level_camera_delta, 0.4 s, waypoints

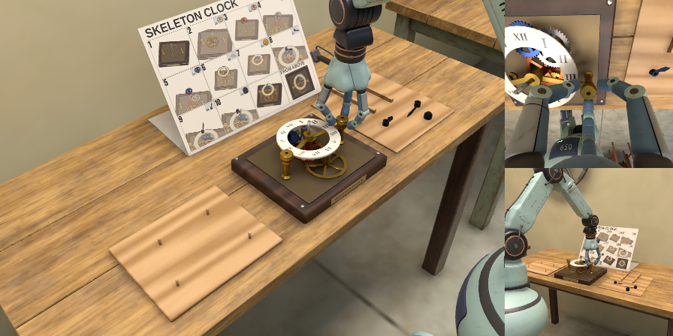R 174 654 901, 0 100 0, 98 0 19, 30, tips 0 -23 147, 20 11 146, -20 11 147. Base. Camera 758, -2 66 75, 100 3 0

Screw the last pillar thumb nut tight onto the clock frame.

R500500500500389500501t500499500i500500500m500500500 B500500500
